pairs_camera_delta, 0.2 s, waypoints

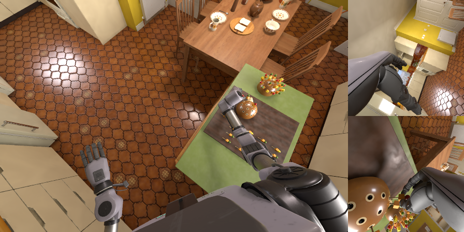R 494 -138 839, 92 7 38, -29 -55 78, 3, tips 15 34 124, 21 58 125, 5 45 63, -12 43 56, -28 40 51. L -355 186 549, -63 -27 73, -1 94 34, 96, tips 15 12 123, 26 -105 124, 5 -106 125, -16 -106 122, -40 -102 103. Base. Camera 840, 0 -31 -95

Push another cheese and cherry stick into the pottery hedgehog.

R: position x=+1 y=+1 z=+1 rotation rx=-0.8 ry=+0.3 rz=+0.3 grip=-3 thumb thumb_x=+4 thumb_y=+20 thumb_z=-7 index index_x=-2 index_y=-20 index_z=-9 middle middle_x=+0 middle_y=+0 middle_z=+0 ring ring_x=+0 ring_y=-1 ring_z=+0 little little_x=+0 little_y=-1 little_z=+1 | L: position x=+0 y=+0 z=+0 middle middle_x=+0 middle_y=+0 middle_z=+0 | base forward=+0 left=+0 turn_left=+0.0
